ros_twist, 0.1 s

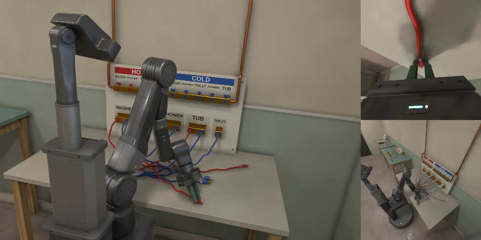R 296 -264 819, -24 -44 -87, 88 -48 0, 16. Base. Camera -701 -380 1531, 92 19 -34, 23 -97 6

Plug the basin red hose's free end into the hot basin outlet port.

twist: {linear: {x: -0.003, y: 0.006, z: 0.068}, angular: {x: -0.05, y: 0.05, z: 0.13}}
gripper: {position: 0.000}
cmd_vel: {linear: {x: 0.000, y: 0.000}, angular: {z: 0.00}}
